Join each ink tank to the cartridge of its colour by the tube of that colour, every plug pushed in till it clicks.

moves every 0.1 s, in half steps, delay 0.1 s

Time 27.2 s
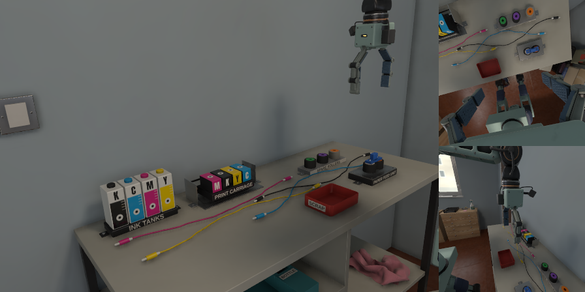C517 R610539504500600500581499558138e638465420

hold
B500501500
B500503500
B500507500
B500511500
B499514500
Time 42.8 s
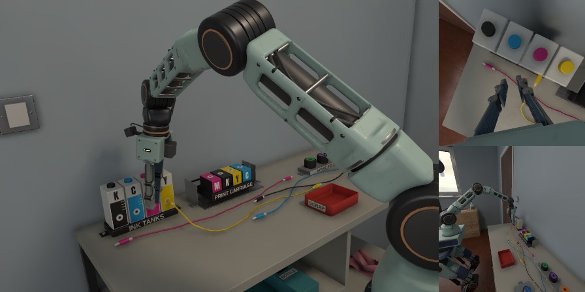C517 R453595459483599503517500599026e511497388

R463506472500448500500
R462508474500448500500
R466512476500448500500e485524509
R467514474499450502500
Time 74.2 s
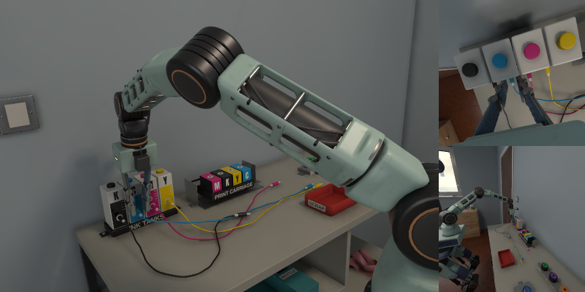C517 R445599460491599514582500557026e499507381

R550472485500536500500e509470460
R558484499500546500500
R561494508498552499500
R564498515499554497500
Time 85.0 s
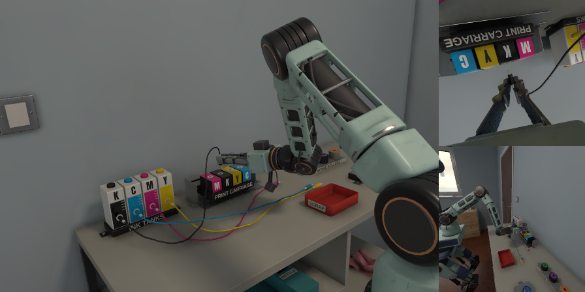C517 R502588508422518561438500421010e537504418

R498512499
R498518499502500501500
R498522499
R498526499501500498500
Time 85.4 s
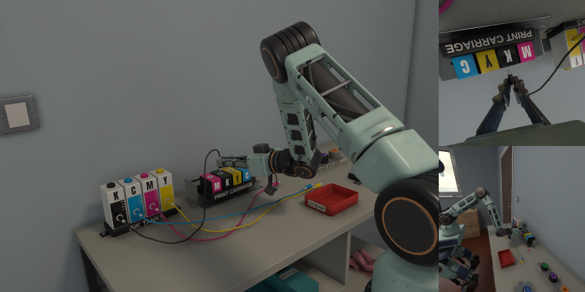C517 R502591508422517561438500421010e537505419

R499530497498500496500
R504536498494500494500
R504544498493500493500
R505550496492500490500
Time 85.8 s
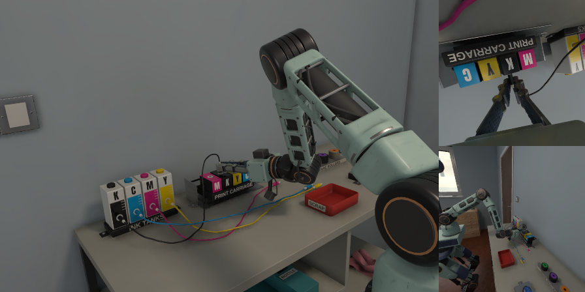C517 R502594508422517560439501421010e536509421

R507548497492500490500
R507548497
R507548497489502488500
hold
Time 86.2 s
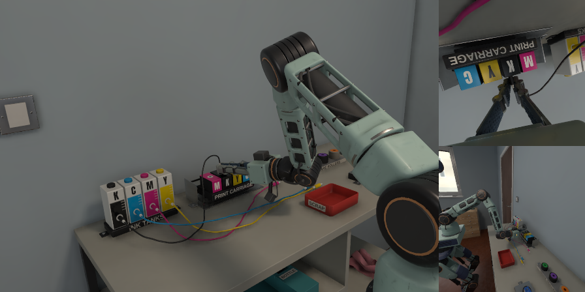C517 R502595508422516560439501421010e536510422

hold
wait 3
R504526498494500494500
R501506498498500499500e497500498
R500502500500500500500
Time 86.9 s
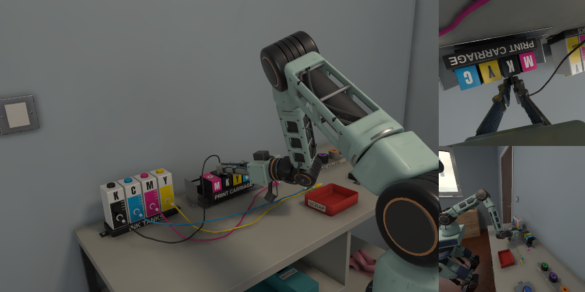C517 R502595508422516560439501421010e537510422

R500502500501500498511
hold
hold
R500498500
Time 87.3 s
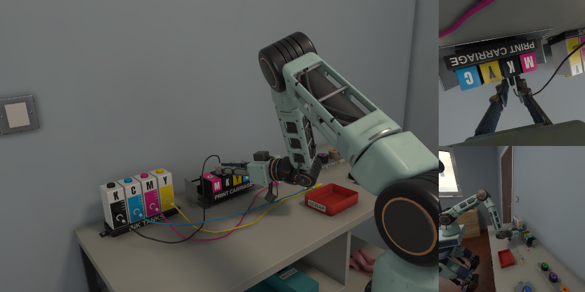C517 R502595508422517560439501421022e536510421

R501498498500500500504
R505498496
R513498491
R529494481500498496500
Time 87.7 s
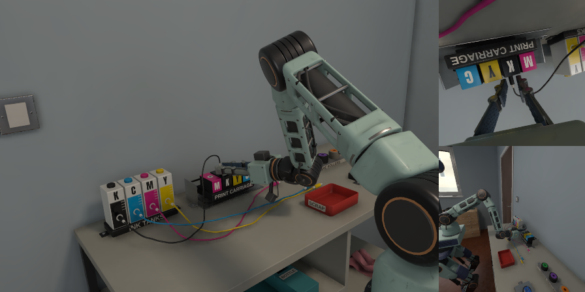C517 R503595507422517560439501421026e536509421

R543492470499494490500
R550492473498488480500
R548496483499482471500
R542500498499476464500
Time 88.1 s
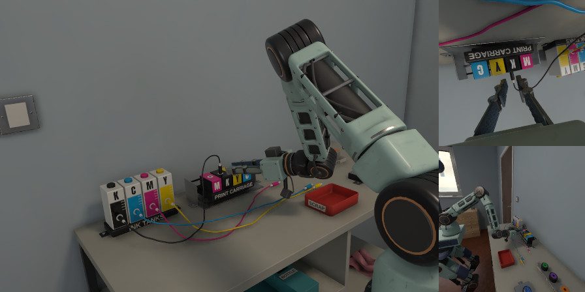C517 R512593502421525556444508417026e539505420

R531504510498474458500e494492491
R528506520498472454500e485500493
R525506521500472455500
R528506523500474455500
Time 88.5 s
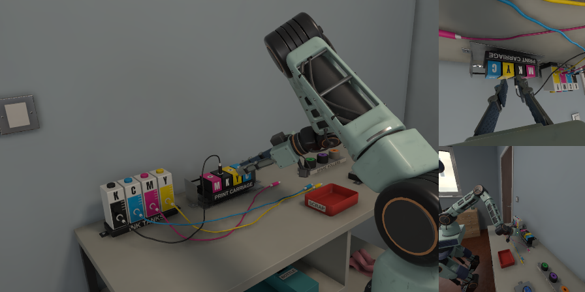C517 R519594504423551539467521408026e539502418

R528506523501474453500
R527504522501474453500
R527504522500474455500
R528506523500474455500e476532511
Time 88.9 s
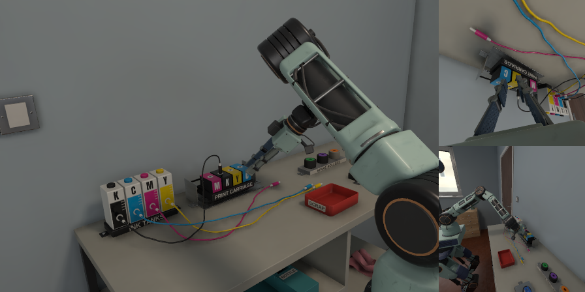C517 R525595509439575526494528404026e536505418

R527506522500472455500
R525508521500474455500
R529506521500474455500
R528508523500474455500
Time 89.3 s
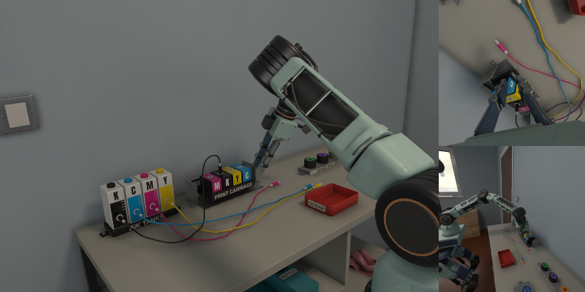C517 R532596514467593514527523406026e531514421

R527510522500474455500
R527512522500474455500
R527512522500474455500
R527514522500478462500
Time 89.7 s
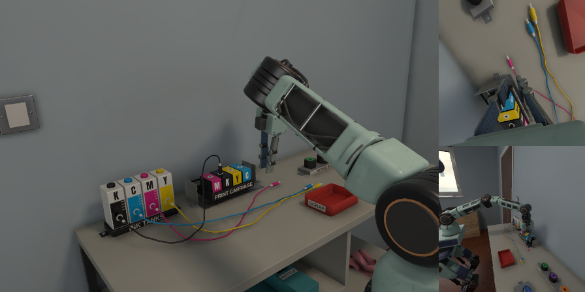C517 R537598518494599510548511413025e529521424

R523516519500482469500
R517516514501488479500
R509512508500492488500
R505506503
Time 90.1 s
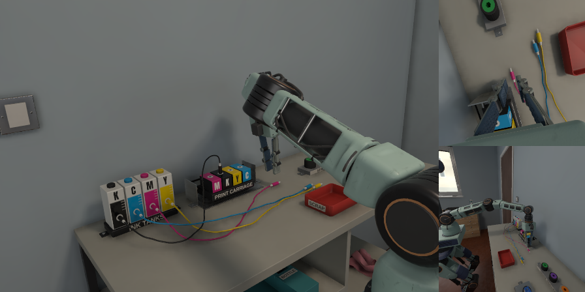C517 R541602522513599510559501419025e528529427

hold
hold
hold
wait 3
R500510500500500500495
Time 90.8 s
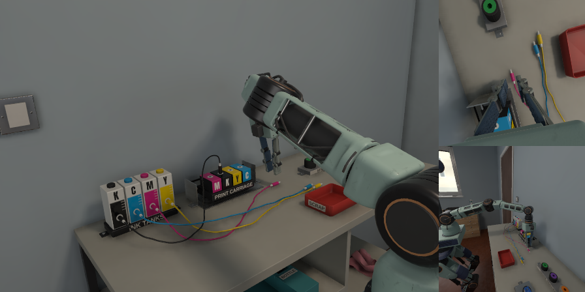C517 R542602522514599510560500420026e528530427

R500522500
R498536499e488522500
R499544497e486522496
R500542500
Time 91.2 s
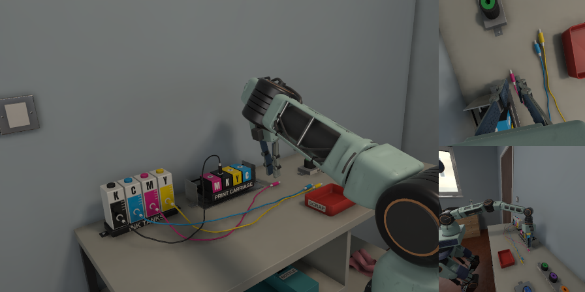C517 R542606522514599510560500420021e527532427

R502532501
R502520501
R500510500
R498504499
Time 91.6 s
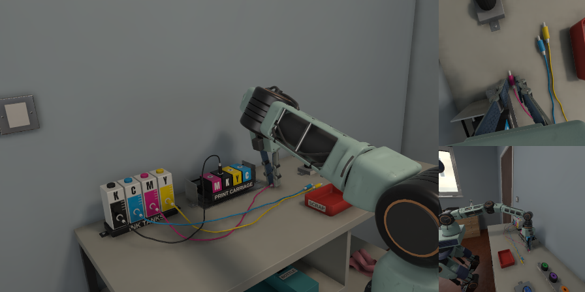C517 R542613522514599510560500420020e526535427

hold
R500500500
R502500501501500498480
hold
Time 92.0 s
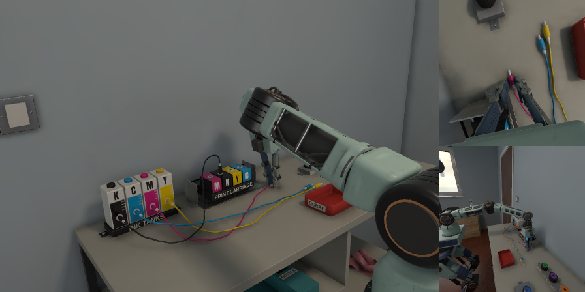C517 R542614522514599510560500420021e526536427

R500500500500500500500
hold
hold
hold
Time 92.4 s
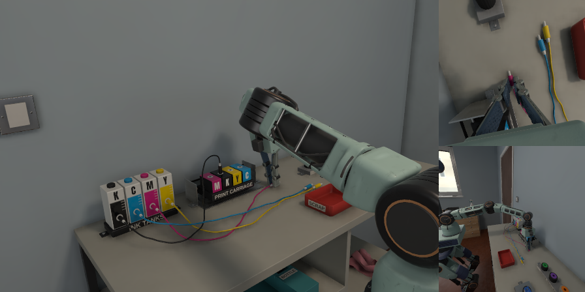C517 R542614522514598510560500420011e526536427

hold
hold
R499492497
R500482496500502504500
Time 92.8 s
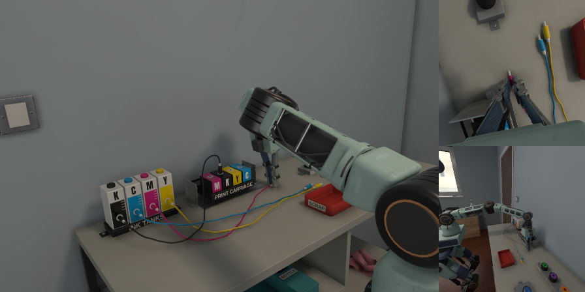C517 R542614522514598510560500420010e526536427

R500464488500508514500
R501452479501514524500
R496442469499520535500
R490440460498526544500e516426479
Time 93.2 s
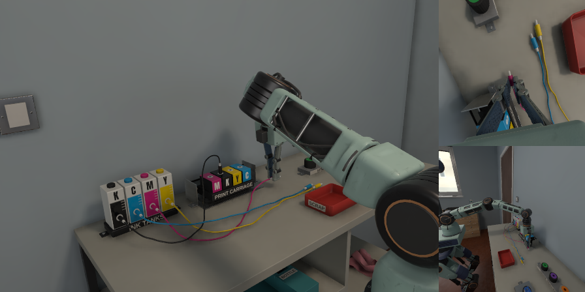C517 R542606519502599511553508416010e526528425

R479444456498530548500
R465450454499528547500
R454456454499528547500
R446460454498528548500
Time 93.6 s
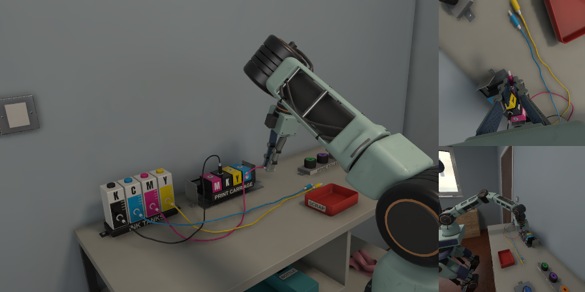C517 R535593508466593515525524406010e530507417

R442466456499528549500e510446461
R439474461499528549500
R430484465498530548500
R428492471499528547500
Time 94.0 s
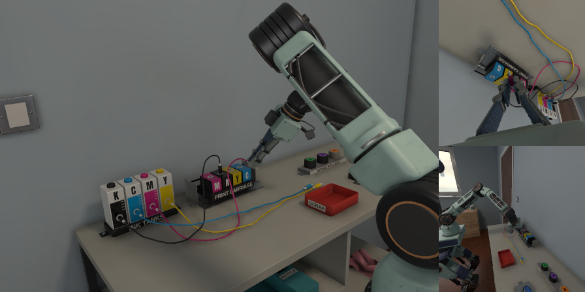C517 R523587500441577524497528404010e531499410

R426498474500528548500e502482482
R427500477499528549500e496492491
R434502489499528549500
R445504505500528548500
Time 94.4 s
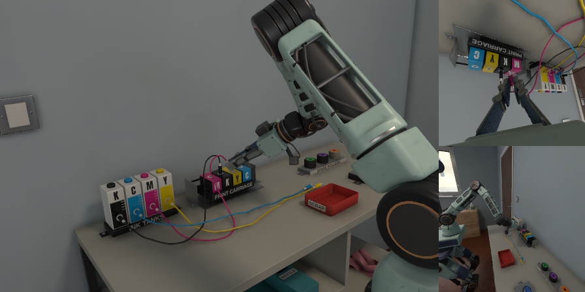C517 R507587495424553539468521408010e532494406

R455508519499528547500
R462506526500528545500
R469508526501524536500
R473506523500516526500
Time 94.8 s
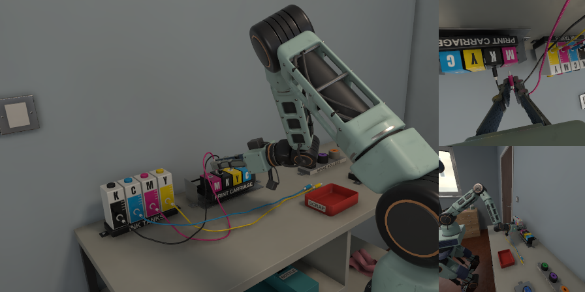C517 R497588499421526555445506417010e531499411

R480502516501510517500
R489502510
R495500504501502503500
hold
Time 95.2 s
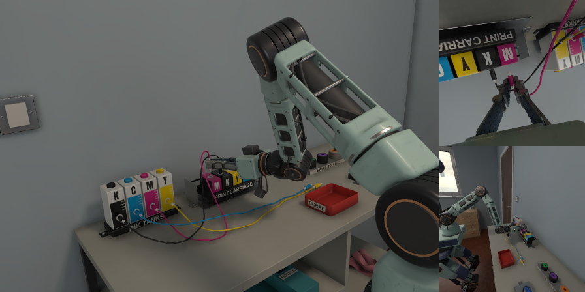C517 R494589502422517560439500421010e530503414

hold
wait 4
R500506500
R500512500
R500518500
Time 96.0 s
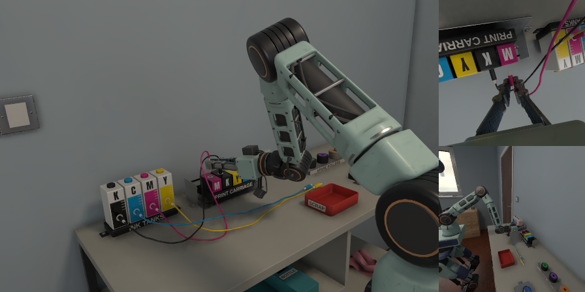C517 R494589502422517560439500421010e530504414

R500522500e490518508
R500526500498500499500e488520507
R501530498498500496500
R504536498494500494500
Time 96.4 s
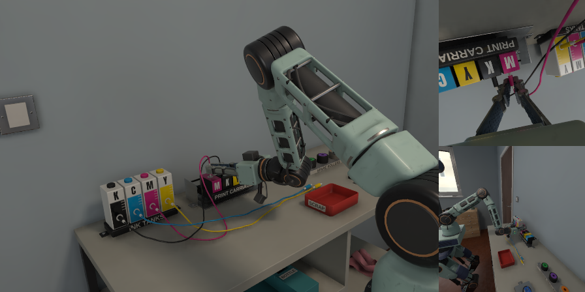C517 R494593502422517560439500421010e529508416

R504546498494500491500
R505552496490500489500
R505556496
hold
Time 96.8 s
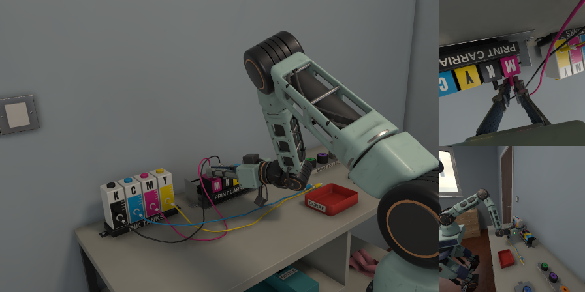C517 R494595502422517560440501420010e528510417

R505548496490502489500
hold
hold
hold
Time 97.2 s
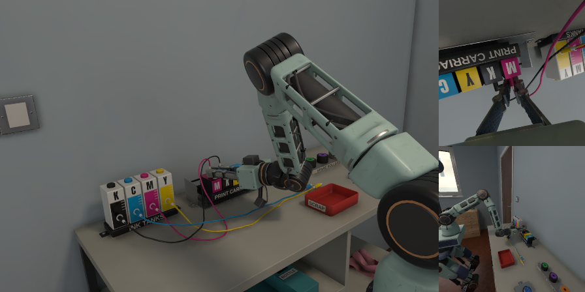C517 R494596502422516560439501420010e528510418

hold
hold
R503524499494502494500
R500506500498500499500
R500502500500500500500
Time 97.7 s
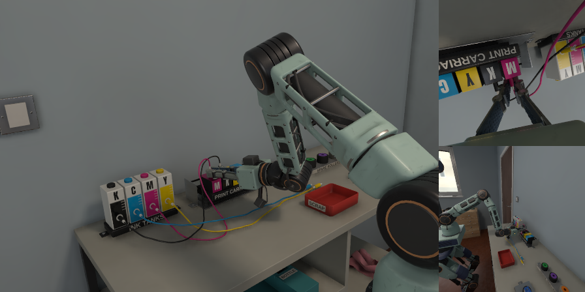C517 R494596502422516560439501421010e528510418

R500502500500500500511
hold
hold
hold
